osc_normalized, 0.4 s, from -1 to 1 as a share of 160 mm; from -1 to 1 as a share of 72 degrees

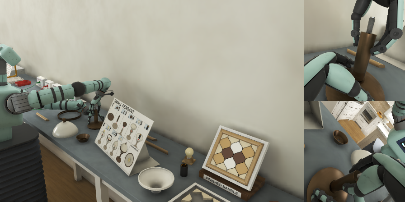R 538 -215 103, 0 0 -100, -100 -7 0, 25, tips 14 21 105, 18 58 105, 4 59 106. L 537 -211 27, -38 -76 -53, -86 50 -10, 81, tips 15 8 102, 18 -89 104, 4 -90 105. Base. Camera -415 -1763 845, 65 68 -35, 72 -69 0

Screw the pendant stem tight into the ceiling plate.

[0.007, 0.003, 0.002, 0.001, -0.003, 0.703, 0.25, 0.003, -0.009, 0.000, 0.000, 0.007, 0.000, 0.001, 0.007, 0.000, 0.001, 0.003, 0.000, 0.000, 0.000, 0.000, -0.74, 0.000, 0.000, 0.000, 0.000, 0.000, 0.000, 0.000, 0.000, -0.009, 0.000, 0.000, 0.000]
